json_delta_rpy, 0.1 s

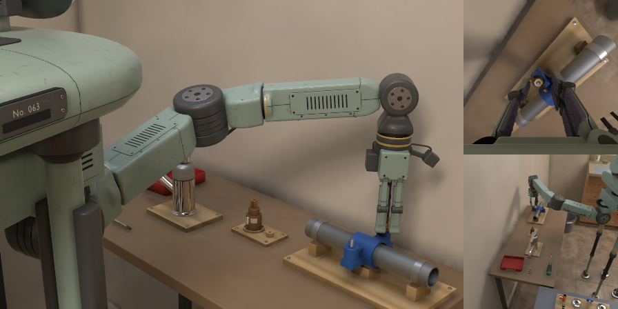R 707 -393 893, -1 1 -100, -94 -35 1, 40. Base. Camera -465 -631 1413, 85 41 -32, 44 -90 0

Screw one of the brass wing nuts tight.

{"arm": {"position": {"x": 0.8, "y": 0.0, "z": -1.1}, "rotation": {"roll": 0.0, "pitch": 0.1, "yaw": 0.7}}}
